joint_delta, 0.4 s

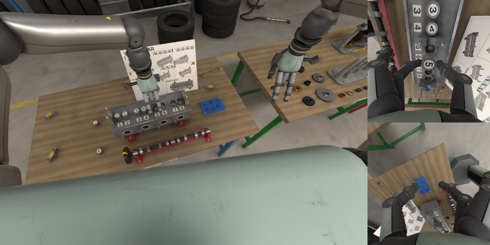R joints 122 65 -127 100 -80 12 -49, 492 -444 314, -1 0 -100, -99 17 1, 42, tips 0 -31 145, 23 102 129, 0 29 147, -23 102 129. L joints 98 19 -112 90 -70 7 -10, 545 87 223, 0 0 -100, 99 15 0, 27, tips 0 24 145, 23 -78 144, 0 -21 146, -23 -80 145. Torso joints 857. Base. Camera 118 -11 783, 44 -6 -90, -13 -99 0

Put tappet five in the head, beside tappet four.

R501501500501500500500501t500499500i500500500m500500500r500500500 L454483484461535468486485t500490497i500500500m500515495r500500500 B500500500
